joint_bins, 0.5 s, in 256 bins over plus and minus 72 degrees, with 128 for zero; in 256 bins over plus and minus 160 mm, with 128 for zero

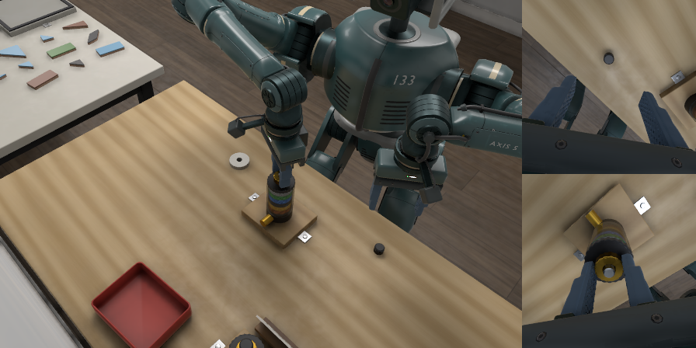R joints 130 24 -111 102 -54 81 107, 402 -67 964, -1 1 -100, -63 -77 0, 30. L joints 124 44 -98 115 119 -94 92, 366 157 978, 0 -1 -100, 39 -92 1, 72. Torso joints 247. Base. Camera 943 215 1639, -57 -35 -74, -53 85 1

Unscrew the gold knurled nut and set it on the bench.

114 131 145 128 117 139 29 56 128 128 128 128 128 128 128 168 128 128 128 128
